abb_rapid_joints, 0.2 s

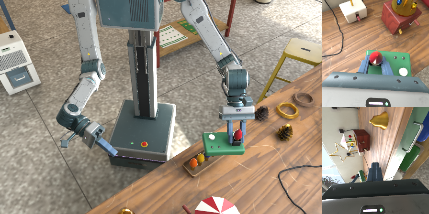R joints 39 -15 65 45 -71 28, 764 84 1002, 36 83 -42, -17 -39 -91, 0. L joints 27 39 97 -149 85 14, 673 509 1046, 60 12 -79, 19 -98 0, 30. Torso joints 812. Camera 1265 336 1782, -69 -11 -72, -15 99 0
T_ROB_R: MoveAbsJ [39.3,-14.9,65.2,44.6,-71.2,27.6], vmax, fine, tool0;
T_ROB_R: g_MoveTo 0.0;
T_ROB_L: MoveAbsJ [26.5,38.9,97.2,-148.8,85.1,13.6], vmax, fine, tool0;
T_ROB_L: g_MoveTo 29.9;
Set_torso [811.8];

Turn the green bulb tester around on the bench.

T_ROB_R: MoveAbsJ [39.2,-14.9,65.3,44.6,-71.3,27.6], vmax, fine, tool0;
T_ROB_R: g_MoveTo 0.4;
T_ROB_L: MoveAbsJ [32.7,30.5,91.9,-148.8,86.3,0.3], vmax, fine, tool0;
T_ROB_L: g_MoveTo 22.7;
